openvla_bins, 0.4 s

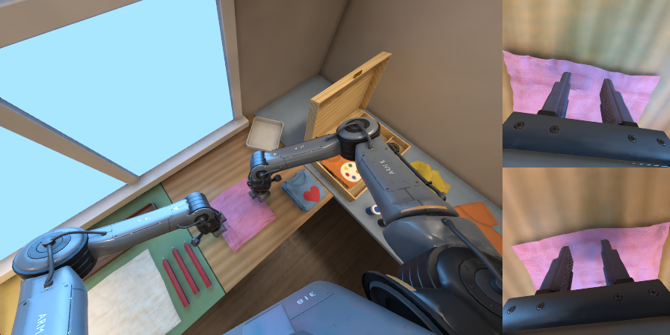R 34 133 805, 0 40 92, 61 72 -32, 42. L -144 260 750, 0 40 92, -61 -73 31, 43. Base. Head -25 67. Camera 845, 0 -40 -92

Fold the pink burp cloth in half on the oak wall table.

129 136 147 128 128 128 113 129 137 147 128 128 128 117 128 128 128 128 128
